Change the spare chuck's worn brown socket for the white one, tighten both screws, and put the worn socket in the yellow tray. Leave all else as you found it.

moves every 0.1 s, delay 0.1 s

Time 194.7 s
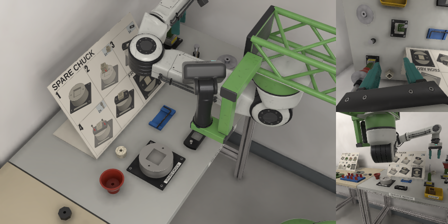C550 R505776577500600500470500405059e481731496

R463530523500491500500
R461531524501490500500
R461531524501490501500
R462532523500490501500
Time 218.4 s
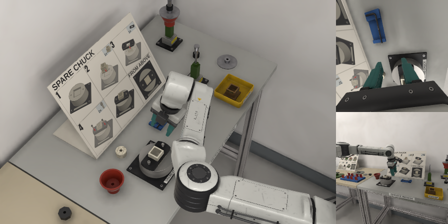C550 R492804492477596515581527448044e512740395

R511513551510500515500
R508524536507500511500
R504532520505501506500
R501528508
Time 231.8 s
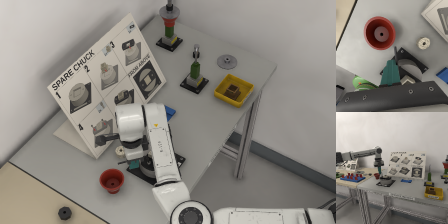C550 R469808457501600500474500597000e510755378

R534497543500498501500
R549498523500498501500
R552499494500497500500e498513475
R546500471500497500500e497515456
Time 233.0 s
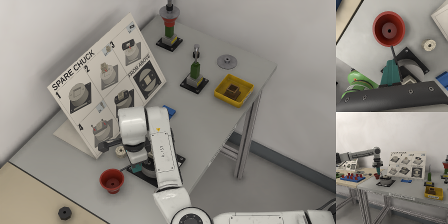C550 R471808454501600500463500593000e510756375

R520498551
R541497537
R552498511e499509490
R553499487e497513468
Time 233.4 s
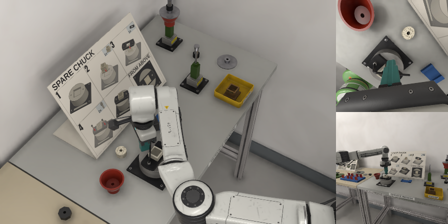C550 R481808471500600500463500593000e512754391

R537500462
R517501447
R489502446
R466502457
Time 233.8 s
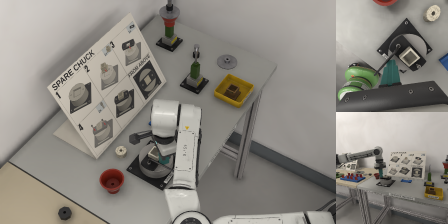C550 R493808455499600500463499593000e510759373

R450501481
R446500506
R458500532
R476498549
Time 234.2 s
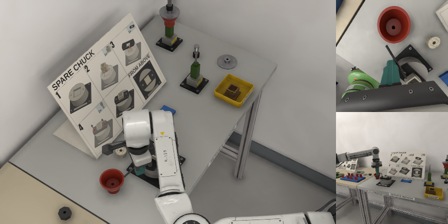C550 R473809451501600500463500593000e510757371

R504497555
R527497548
R541498530e503506510
R544499511
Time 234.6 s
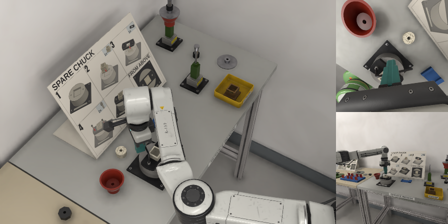C550 R477808471500600500463500593000e512754392

R538499495
R529500488
R518500486
R510500489
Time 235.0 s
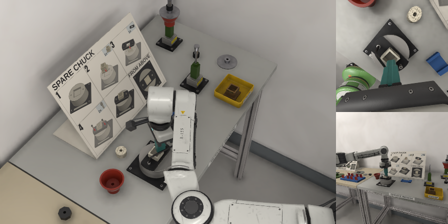C550 R492808469499600500463500593000e511757386

R504500496
R499499502
R497493505
R497487504
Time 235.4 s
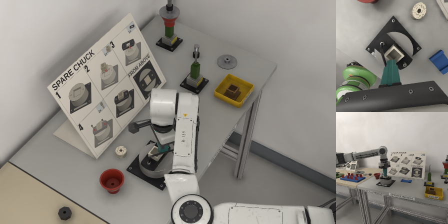C550 R493807468500600500464500593000e511758384

R499484501
R502484499500500500519
R508490494
R512496490e498495488
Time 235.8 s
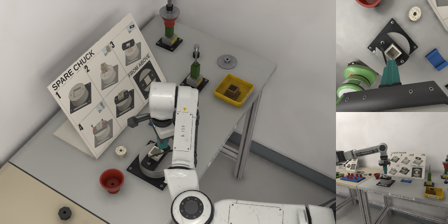C550 R493801468500600500463500593000e510754385

R509499492e499492487
R505499496e499490493
hold
hold
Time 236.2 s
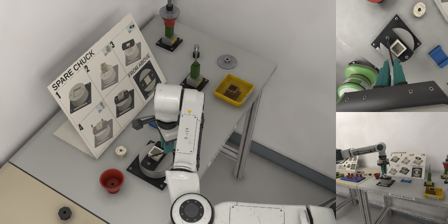C550 R496801465500600500463500593017e510751380

hold
hold
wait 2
R500506501500498500500
R500513502500497500500
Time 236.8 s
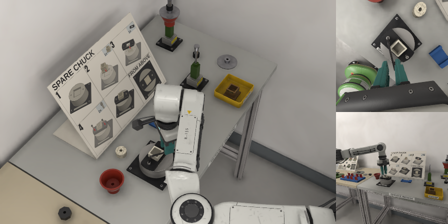C550 R496801465500600500463500593019e510751380

R500516502
R500514500500499500500
R501509500
hold
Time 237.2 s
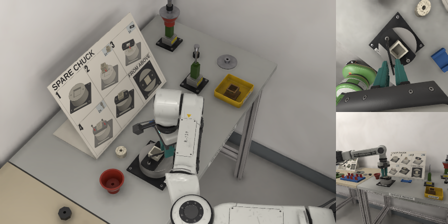C550 R496807465500600500461500592019e510754381

R500499500
R500499500501500500481
hold
R500500500500500500500
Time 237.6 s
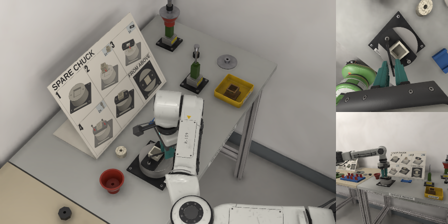C550 R496807465500600500460500592019e510754381

hold
hold
hold
hold
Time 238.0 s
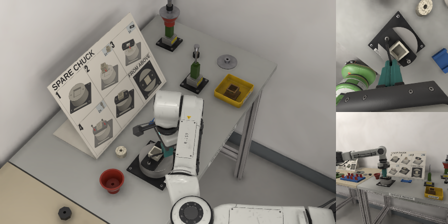C550 R496807465500600500460500592004e510754381

hold
R500498497501505497500
R501496494502510494500
R501495492502515492500
R501495490502519492500
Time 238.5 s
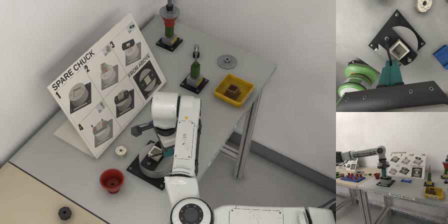C550 R496807464505600502467500594004e510755379

R501497488501523495500
R501499486501526498500
R500500486500528500500
R498500486499528500500
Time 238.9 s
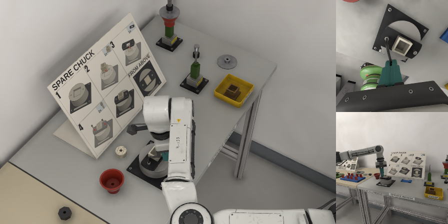C550 R497805459514599501500499600004e510754376

R497500486499527500500
R496500486500527500500e499491494
R494500487500528500500e499485494
R493500487500528500500
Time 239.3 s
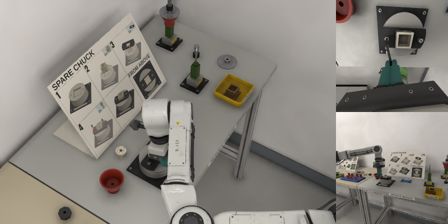C550 R496805453513599495539500592004e509752373

R491500488500527501500
R490500489500527501500
R489500490500528501500
R488500491500528501500
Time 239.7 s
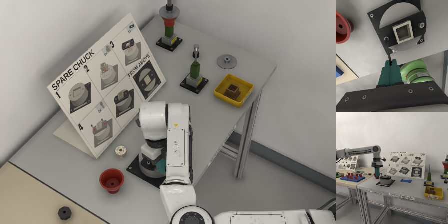C550 R492805449510599491572499569004e509749371

R489500493500524501500
R491500495500518501500
R494500497500511501500
hold
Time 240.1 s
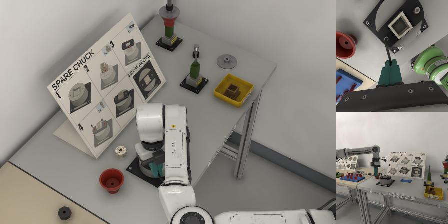C550 R488805446507599488591499541004e509748370

hold
hold
R501500501500496501500
R503500502500492501500
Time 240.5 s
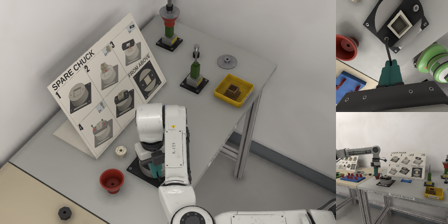C550 R488805445506599488593499538004e509748370

R505500503500490501500
R505499503500490500500
R504496502500494500500
R502493502
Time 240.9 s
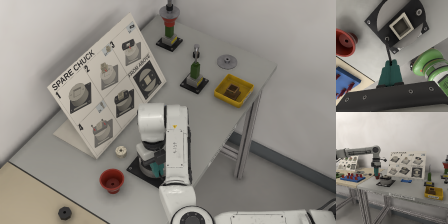C550 R489805446507599488587500549004e509748370

R503488505e499489504
R507485511
R515488524e500482521
R522495535
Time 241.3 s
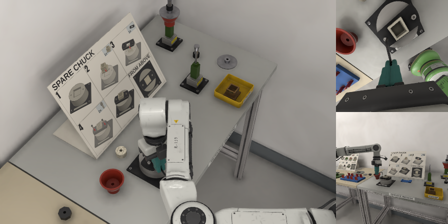C550 R491801449507599488586500550004e509744372

R522499535
R517502526
R509506514
R504509506
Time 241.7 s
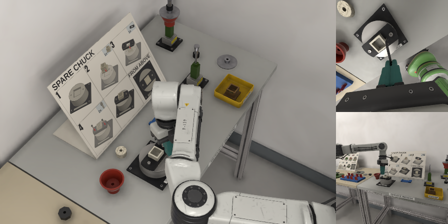C550 R499800462507599488586500550004e510741384

R501506501
hold
hold
R500501500
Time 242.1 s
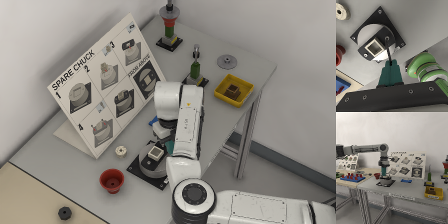C550 R500803463507599488586500550004e510743385

hold
R500502500
R501501500500499500500
R502501501500497500500
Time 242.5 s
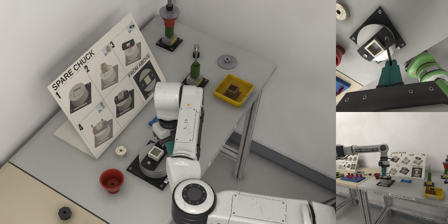C550 R500803463507599488586500550004e510743385

R502501501500496500500
R499501499500502500500
R497502498500508500500
R498502499500504500500
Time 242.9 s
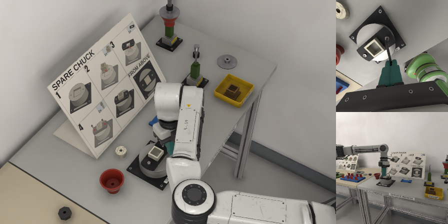C550 R500804463507599488586500550004e510743385

R501502501500498500500
R501501501500497500500
hold
R500500500
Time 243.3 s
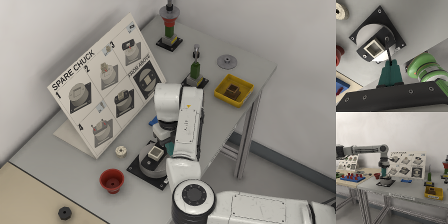C550 R500804463507599489586500551004e510743385

hold
R500500500500500500510
R500500500500500500509
hold
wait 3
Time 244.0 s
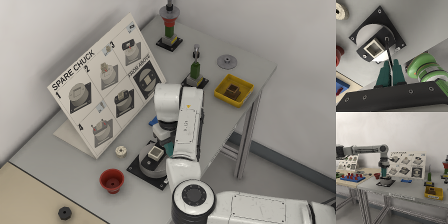C550 R500804463507599489586500551013e510744385

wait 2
R500495500
R501490501
R501488502501500501500
R503490504503500502500
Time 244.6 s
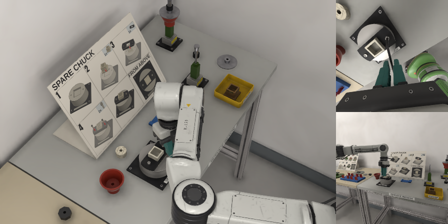C550 R500802463507599489586500551013e510742385

R508494511505500503500
R513499517506500504487
R510507514506500503500
R505515507505500503500
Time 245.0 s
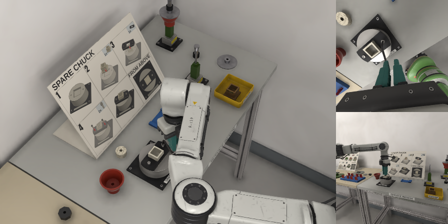C550 R503800468502600495586500551013e510741385

R501519502
R500518500
R495511494501499500500
R489503488
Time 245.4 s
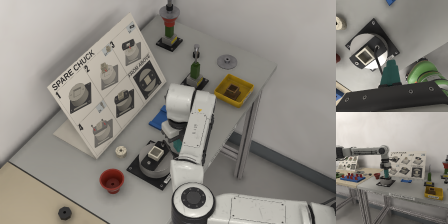C550 R505807469500600499586500551000e510746384

R476499483500499500500
R463498484500499500500
R453499499500498500500
R451499520500497500500
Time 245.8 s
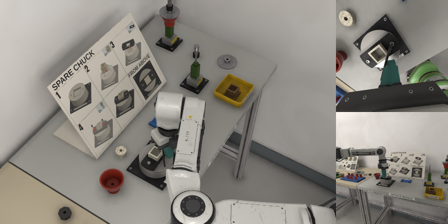C550 R495808464500600500585500552000e509746379

R466500541
R486500553500498501500
R515501553500497501500
R538501542500497501500e510504530
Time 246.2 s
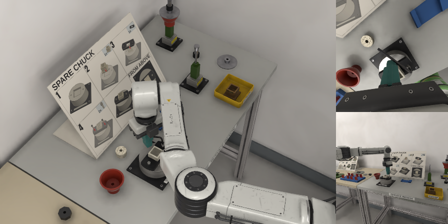C550 R480808478501600500584499555000e513746399

R552501517500498501500e500504500
R554500492500498501500e492501476
R541499466501497500500e488501455
R523499450500497499500
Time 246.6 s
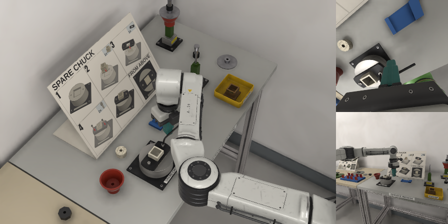C550 R499808486499600500581501558000e514747401

R494497446500497499500
R471500454500497499500
R452498476
R446499501500498500500
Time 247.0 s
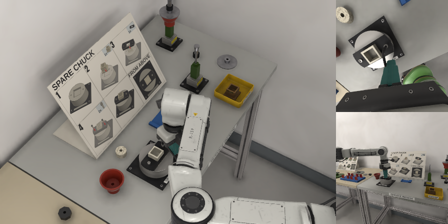C550 R499808466500600500579500562000e509747380

R455500528499497500500
R471500546499497500500
R499500554500498501500
R524501550500498501500
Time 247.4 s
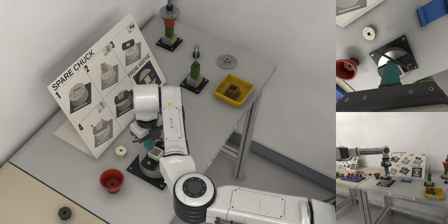C550 R481808475501600500576499564000e512746395

R544501531500497501500
R554501508501497501500
R549499479501497501500e489504463
R536499459500498500500e487503451
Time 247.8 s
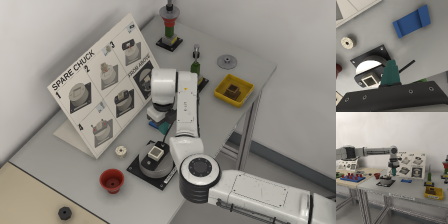C550 R496808487500600500574500567000e514746403

R510498447500497499500e489502446
R485498446e493501448
R461497462500497499500
R449501484499497499500
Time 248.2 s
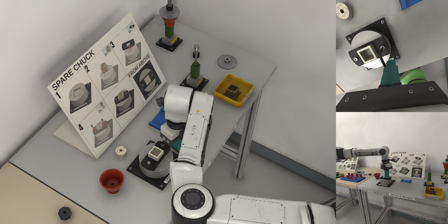C550 R501807468499600501571500570000e510747382

R449500513499498500500
R459498536500498500500
R483500551500497501500
R508501554500497501500
